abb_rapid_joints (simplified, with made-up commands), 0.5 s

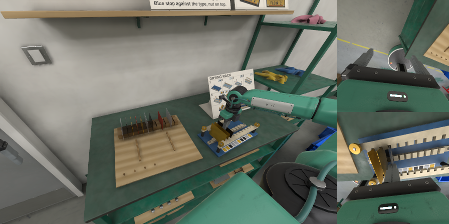R joints 77 97 -89 109 -92 78 15, 402 -595 104, 0 0 -100, -5 -100 0, 0. L joints 98 55 -86 107 98 -98 53, 553 287 264, 0 0 -100, 0 -100 0, 110. Torso joints 621. Base. Head -32 38. Camera 127 -46 624, 67 -41 -62, -53 -85 0
T_ROB_R: MoveAbsJ [76.9,97.3,-88.5,109.0,-92.3,78.3,14.9], v10, fine, tool0;
T_ROB_R: g_MoveTo 0.0;
T_ROB_L: MoveAbsJ [98.1,55.2,-86.4,107.1,97.5,-98.4,52.7], v10, fine, tool0;
T_ROB_L: g_MoveTo 110.0;
Set_torso [620.5];
Set_base [0.0,0.0,0.0];
Set_head [-31.8,38.2];

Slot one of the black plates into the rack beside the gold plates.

T_ROB_R: MoveAbsJ [76.8,97.2,-88.6,109.0,-92.4,78.2,15.1], v10, fine, tool0;
T_ROB_R: g_MoveTo 13.0;
